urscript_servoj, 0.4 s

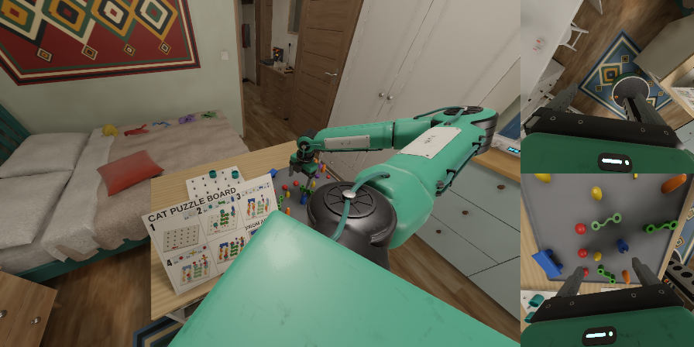R joints 76 114 -100 117 -95 66 -70, 272 -626 136, 1 0 -100, -96 28 -1, 92. L joints 141 67 -125 99 110 -100 28, 518 460 448, 0 0 -100, 0 -100 0, 110. Torso joints 736. Base. Head -55 43. Camera 100 -69 696, 42 -60 -68, -82 -57 0
servoj([1.3261, 1.9939, -1.7468, 2.0353, -1.6649, 1.1569, -1.2301]) # right
rq_move(43) # right
servoj([2.4644, 1.1722, -2.1855, 1.7267, 1.9180, -1.7467, 0.4821]) # left
rq_move(0) # left
set_torso([0.736])
set_base([0.000, 0.000, 0.0000])
set_head([-0.9613, 0.7507])

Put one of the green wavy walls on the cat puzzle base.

servoj([1.3022, 2.2303, -1.9061, 2.1178, -1.7225, 1.0087, -1.3716]) # right
servoj([2.4619, 1.1703, -2.1861, 1.7247, 1.9179, -1.7447, 0.4813]) # left
set_base([0.000, 0.000, -0.0001])
